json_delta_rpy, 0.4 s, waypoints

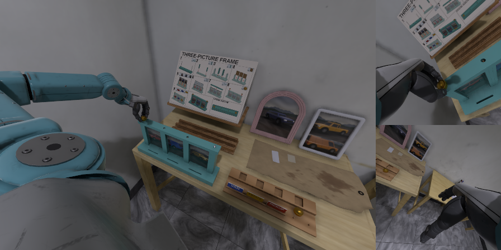R 396 -334 283, 0 0 -100, 100 0 0, 96, tips 15 -12 123, 21 106 124, 4 106 125. L 312 628 191, 0 0 -100, -88 -47 0, 17, tips 15 -31 123, 21 -66 125, 4 -59 124. Base. Head 51 39. Camera 119 66 604, 49 60 -63, 77 -64 0

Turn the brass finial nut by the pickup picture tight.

{"right": {"position": {"x": 0.0, "y": -0.1, "z": -0.2}, "thumb": {"thumb_x": -0.1, "thumb_y": 0.1, "thumb_z": 0.0}, "middle": {"middle_x": -0.1, "middle_y": 0.0, "middle_z": 0.0}}, "left": {"position": {"x": 1.5, "y": -1.3, "z": -0.1}, "rotation": {"roll": -0.1, "pitch": -0.2, "yaw": -8.0}, "grip": 0.02, "thumb": {"thumb_x": 2.8, "thumb_y": -30.3, "thumb_z": -13.0}, "index": {"index_x": -0.3, "index_y": 23.0, "index_z": -9.1}, "middle": {"middle_x": 0.6, "middle_y": 8.7, "middle_z": -4.0}}, "base": {"forward": -0.1, "left": 0.0, "turn_left": 0.0}}
